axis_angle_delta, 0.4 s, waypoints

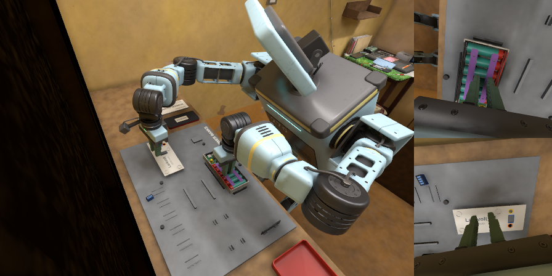R 613 -148 902, 0 -2 -100, 17 -98 1, 21. L 417 24 864, 0 0 -100, 100 2 0, 14. Base. Camera 754 408 1483, -39 -62 -68, -87 49 5

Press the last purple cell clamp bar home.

right position: 0.3 0.4 -0.1; rotation: 0.35 -0.93 0.00 0.3
left position: 0.0 0.1 -0.3; rotation: -0.17 0.30 -0.94 0.5; gripper: 1.4
base: 0.0 0.0 0.0
